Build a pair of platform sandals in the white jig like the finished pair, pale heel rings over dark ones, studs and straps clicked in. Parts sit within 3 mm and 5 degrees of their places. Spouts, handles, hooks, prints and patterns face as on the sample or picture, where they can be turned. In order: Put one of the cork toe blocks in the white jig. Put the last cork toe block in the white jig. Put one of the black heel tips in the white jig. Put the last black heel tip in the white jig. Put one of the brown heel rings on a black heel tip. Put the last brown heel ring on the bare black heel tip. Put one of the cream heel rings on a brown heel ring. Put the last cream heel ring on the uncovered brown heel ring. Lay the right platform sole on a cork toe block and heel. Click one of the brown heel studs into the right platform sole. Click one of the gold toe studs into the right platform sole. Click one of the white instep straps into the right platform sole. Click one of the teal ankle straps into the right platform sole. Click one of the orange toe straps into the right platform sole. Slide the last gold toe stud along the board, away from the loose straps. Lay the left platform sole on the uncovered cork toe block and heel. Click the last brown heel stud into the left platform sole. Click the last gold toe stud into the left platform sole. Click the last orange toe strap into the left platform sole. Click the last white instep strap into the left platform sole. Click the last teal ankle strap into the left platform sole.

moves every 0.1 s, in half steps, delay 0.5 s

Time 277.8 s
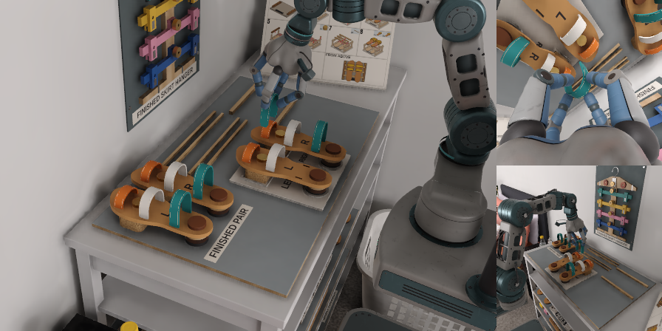C535 R525662547476596511412473540033t500474658i530500661m500526657r469500661e610599530

R515578481e497498512
R504564496e488500507
R500540500
R500516500
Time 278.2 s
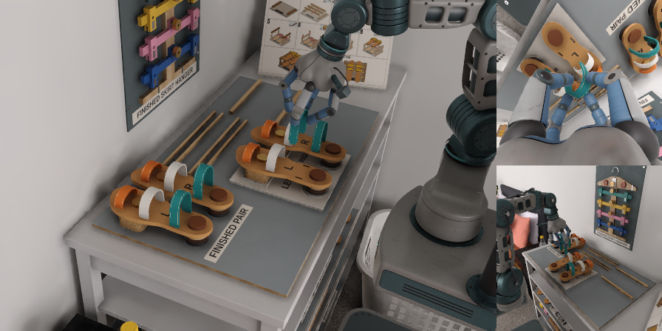C535 R542665527476596512413473540033t500474658i530500661m500526657r469500661e628594525

R500504500
hold
hold
hold
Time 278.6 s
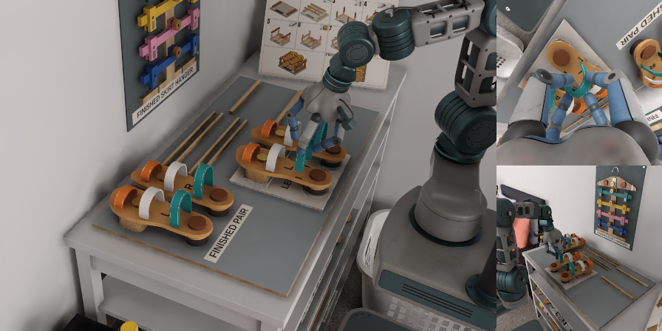C535 R544678525476596512412474540033t500474658i530500661m500526657r469500661e627594527

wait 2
R500508498
R502514498500498500500
R502516498
R500514500
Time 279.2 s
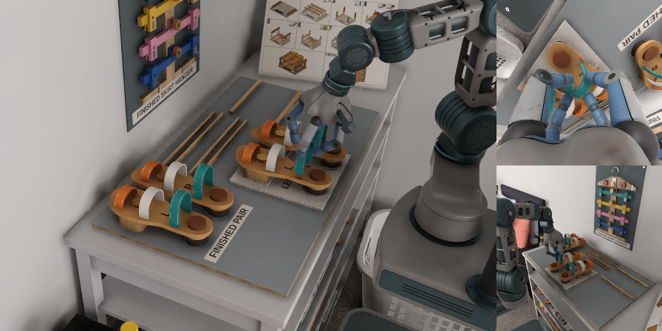C535 R544679525476597511412474540033t500474658i530500661m500526657r469500661e627594527

R500510500
hold
hold
Rt500504500i491500497m500496500r509500497
Rt500504499i486500495m500495499r514500495
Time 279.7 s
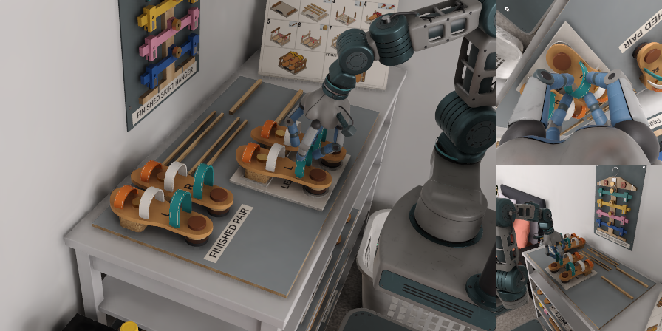C535 R544681524476597511412474540033t500474658i530500661m500526657r469500661e626594527

Rt500506497i480500492m500491496r520500492
Rt500501500i491500496m500499500r510500496
Rt500499501i490500495r511500495
Ri488500495r513500495
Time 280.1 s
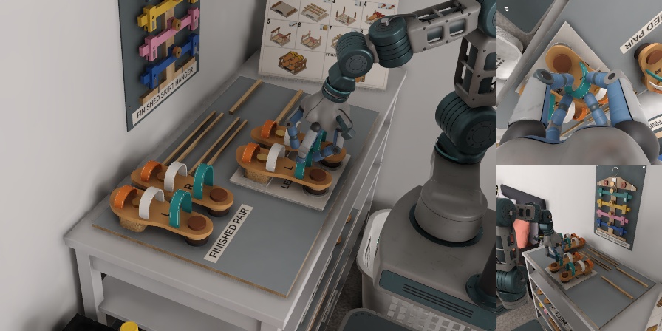C535 R544682524476597511412474540031t500475658i530500661m500526657r469500661e626594526

Ri487500494m500501501r515500494
Ri485500494r516500494
R500506500i484500493r517500493
R498512500i482500493r519500493
R498514500i481500492r520500492
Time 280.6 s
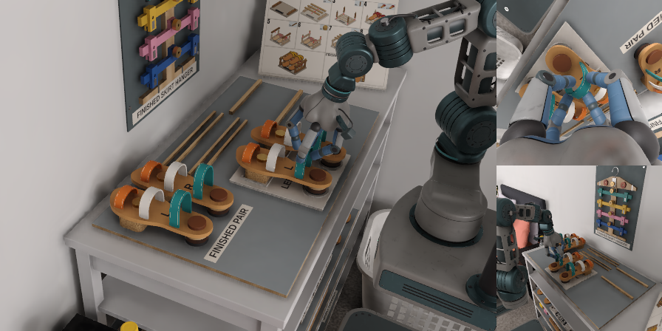C535 R544682524476597511412474540025t500478657i530500660m500522657r469500660e626594526

R498518500i479500492r522500492
R498522500i478500491r523500491
R498526500i477500491r525500490
Ri476500490r526500489
R500526500i475500490r527500489
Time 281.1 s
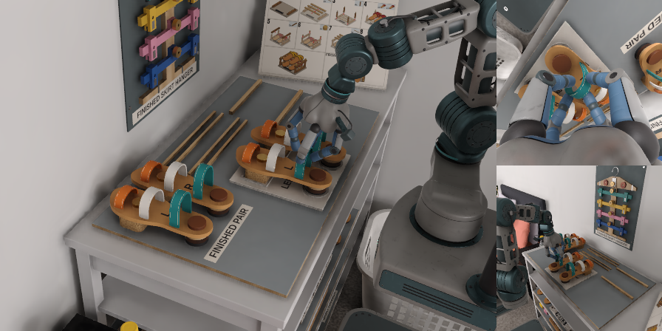C535 R544683524476596511412474540026t500478657i530500659m500523657r470500660e625594526

Ri473500489r529500488
Ri472500489r530500487
R500526502i471500488r532500487
Ri470500488r533500486
Ri469500487r534500485
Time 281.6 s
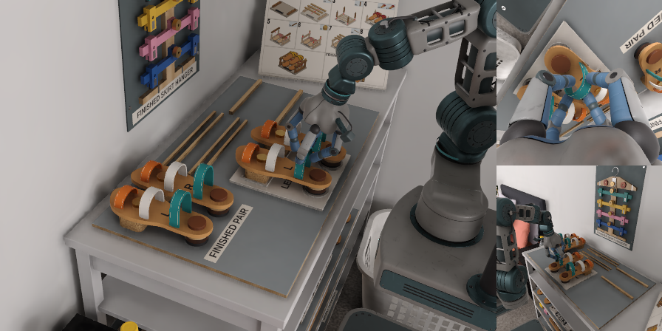C535 R543684524475596511412472540026t500478657i530500659m500523658r470500659e625594526

Ri467500486r536500484
Ri466500485r537500483
R500518500i465500484r538500482
R502510500i464500483r540500481
R502504500i463500482r541500480
R502498500i462500481r542500479
Ri461500480r542500478
Ri459500479r542500477
R500500500i458500478r542500476
Ri457500476r543500475
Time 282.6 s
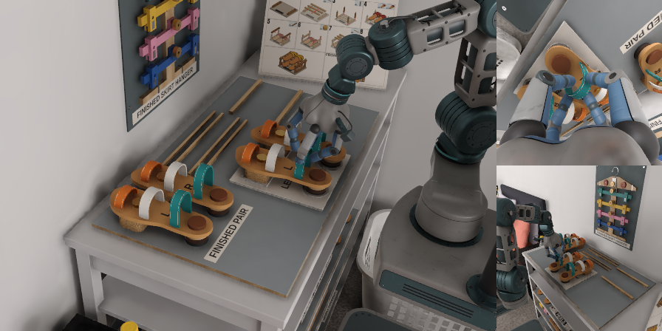C535 R543683524475596511412473540026t500478657i529500660m500523658r470500660e626594526

Ri457500475r543500474
Ri456500474r543500473
Rr544500472
Ri456500473
Ri455500472
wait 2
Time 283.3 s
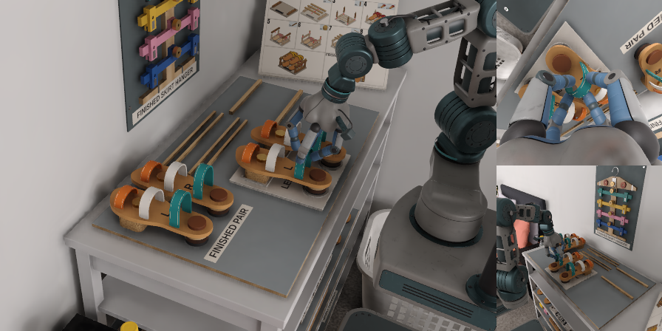C535 R544683524476597511412474540026t500478657i530500660m500523658r471500660e626594527

hold
R500498500
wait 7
R500500500
R500502500
hold
Ri455500472
hold
hold
Rt500496500i504500499m500504500r494500499
Ri507500499r493500499
Rr493500499
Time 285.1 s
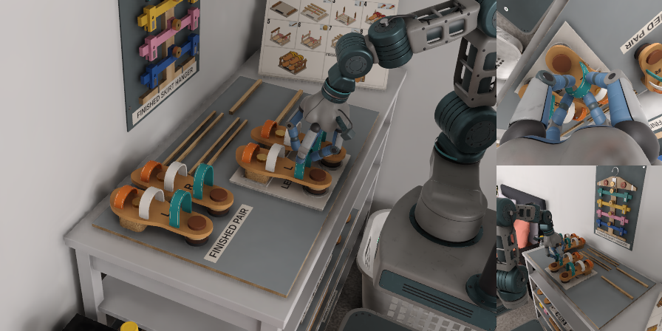C535 R544683524476597511412474540026t500478657i530500660m500523658r471500661e626594527

Ri509500500r490500500
Ri509500500r491500500
Ri508500499r492500499
Ri507500498r494500498
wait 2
